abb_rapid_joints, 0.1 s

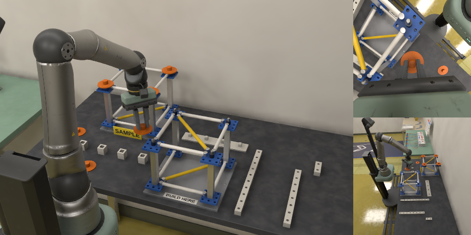R joints -41 5 -50 121 -5 62 129, 389 -68 217, -12 -12 -99, -71 70 0, 21. Torso joints 531. Base. Camera -714 -633 1032, 78 31 -54, 36 -93 -2
MoveAbsJ [-41.4,4.7,-49.7,121.0,-4.8,61.7,128.6], vmax, fine, tool0;
g_MoveTo 20.6;
Set_torso [530.6];
Set_base [0.0,0.0,0.0];

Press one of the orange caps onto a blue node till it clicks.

MoveAbsJ [-36.4,7.8,-51.4,113.3,-2.8,66.7,120.9], vmax, fine, tool0;
g_MoveTo 0.0;
Set_base [0.0,0.1,0.0];
